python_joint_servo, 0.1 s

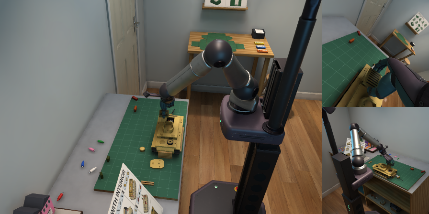R joints -50 45 -49 117 -9 32 102, 448 -45 145, 1 0 -100, 11 -99 0, 52, tips 16 14 124, 24 81 125, 6 81 125, -10 42 56, -22 42 51. Torso joints 800. Base. Camera 291 1112 1010, 12 -81 -58, -99 -15 0
arm.servo_j([-0.876, 0.792, -0.850, 2.049, -0.149, 0.556, 1.780])
arm.gripper.move(0.052)
arm.move_thumb(0.016, 0.014, 0.124)
arm.move_index(0.024, 0.081, 0.125)
arm.move_middle(0.006, 0.081, 0.125)
arm.move_ring(-0.010, 0.042, 0.056)
arm.move_little(-0.022, 0.042, 0.051)
torso.move(0.800)
base.move(0.000, 0.000, 0.000)

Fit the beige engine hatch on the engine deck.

arm.servo_j([-0.842, 0.819, -0.846, 2.120, -0.120, 0.500, 1.805])
arm.gripper.move(0.037)
arm.move_thumb(0.016, 0.024, 0.123)
arm.move_index(0.024, 0.076, 0.125)
arm.move_middle(0.006, 0.075, 0.124)
arm.move_ring(-0.010, 0.042, 0.057)
arm.move_little(-0.021, 0.042, 0.050)
